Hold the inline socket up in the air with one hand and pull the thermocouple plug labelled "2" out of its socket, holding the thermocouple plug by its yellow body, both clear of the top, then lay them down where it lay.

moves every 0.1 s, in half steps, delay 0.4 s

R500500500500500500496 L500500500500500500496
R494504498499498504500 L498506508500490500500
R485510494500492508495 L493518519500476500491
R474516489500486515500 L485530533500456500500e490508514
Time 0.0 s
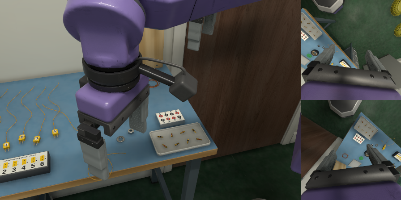C539 R536582409500600500452500412094e608531451 L492582316500600500452500412094e571522344

R465522485501482519494 L478540546500440500494e485512517
R458526481500478523500 L474548553500430500500e485510511
R454528478500476525495 L475550557500426500494e482512514
R454528478502476525500 L475550557500424500500e481510509
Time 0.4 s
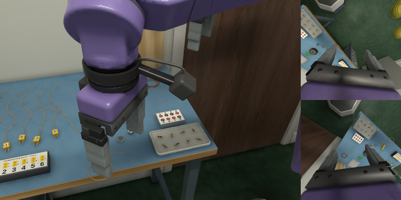C539 R534584408497600500455498411085e608532452 L491585318500600500461500408085e570523345

R454528478502476525494 L474550559500424500495e480510507
R454528478502476525500 L474550559502422501500e478506498
R454528478500476525494 L472550559502422501494e476506496
R455528476500476525500 L472550559500422500500e473504491
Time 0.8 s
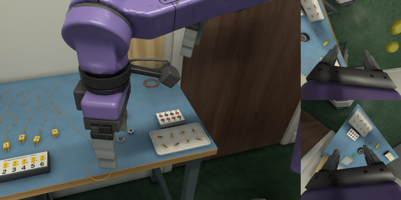C539 R527588405484599499466494406074e606534452 L487592327500600500499500400073e567525348

R455528476499476527495 L472550561499424502495e472508495
R455528476499476527500 L474550561499424502500e471512501
R454526478499476527494 L474550561501422502494e470516505
R455526476500476525500 L474550561502422501500e467516502
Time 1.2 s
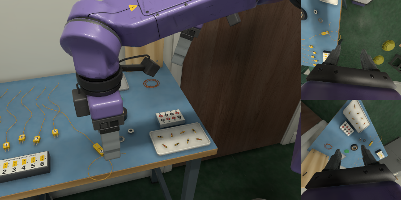C539 R520592401472596497480491402062e603536453 L483600336501600500541500409062e563526347

R455526476502476525495 L474550561502422501494e465520507
R455526476502476525500 L472550559500422500500e464522509
R457528476502476525496 L472550559500422500497e464526511
R457526476499476527500 L474552559500422500500e464528511
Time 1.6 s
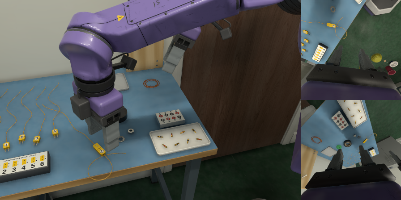C539 R513597398459591493494489401051e600539454 L479608346500600500575500434051e559528348

R457526476499476527500 L474552559501424502500e463530509
R457526476499476527500 L475554557501424502500e466534518
R457526476502476525500 L475554557501424502500e465536516
R457526476502476525500 L475556556500422500500e464540519
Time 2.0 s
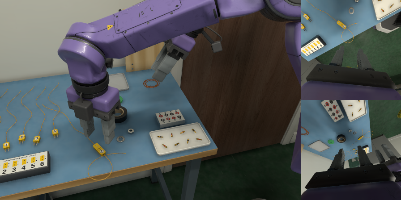C539 R506601394450586488507490401042e598542455 L475615354501600500594499465042e554531349

R457526476502476525500 L476558554500422500500
R457526474500476525500 L476560552500422500500
R457526474500476525500 L477562548499422502500
R462522478500478523500 L481560542501430502500
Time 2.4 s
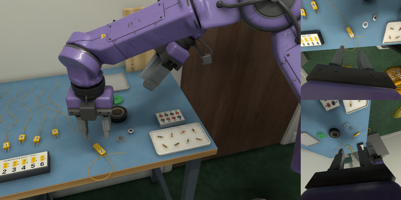C539 R499605391440578481521493403042e595546455 L471624363500600500600500507042e548536351

R468518481501482521500 L485552533501440502500
R479512486500486515500 L492538523502458501500
R488508491 L497522512500476500500
hold
